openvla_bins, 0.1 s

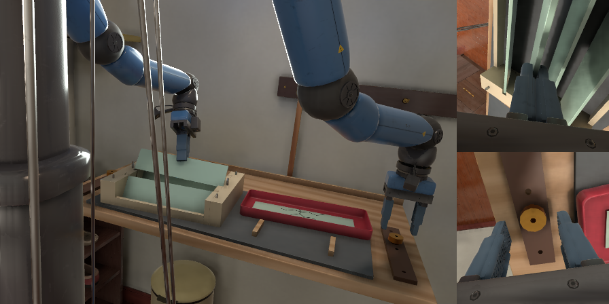R 400 173 802, -9 96 26, -95 -16 27, 54. L -127 15 950, 0 96 -30, 18 29 94, 4. Base. Camera 390, 9 -96 -26

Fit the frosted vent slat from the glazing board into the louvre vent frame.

128 128 128 128 128 128 146 127 130 128 128 128 126 0 128 128 128
